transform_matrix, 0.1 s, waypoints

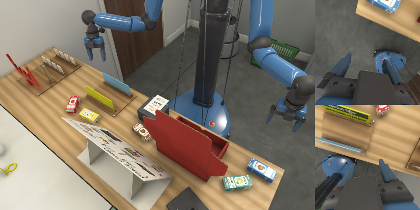R 414 -505 162, 20 6 -98, 28 -96 0, 67. L 447 479 125, 0 0 -100, 0 -100 0, 94. Base. Camera 1140 304 905, -56 -34 -76, -45 89 -7
right matrix: 0.939 0.280 0.201 0.414 0.274 -0.960 0.057 -0.505 0.209 0.001 -0.978 0.162; gripper: 0.067
left matrix: 1.000 0.000 0.000 0.447 0.000 -1.000 0.001 0.479 0.000 -0.001 -1.000 0.125; gripper: 0.094
base: 0.000 0.000 0.000

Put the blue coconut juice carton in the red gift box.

right matrix: 0.939 0.280 0.200 0.414 0.274 -0.960 0.057 -0.504 0.208 0.001 -0.978 0.163
left matrix: 1.000 0.000 0.000 0.446 0.000 -1.000 0.000 0.480 0.000 0.000 -1.000 0.125
base: 0.015 0.001 0.030
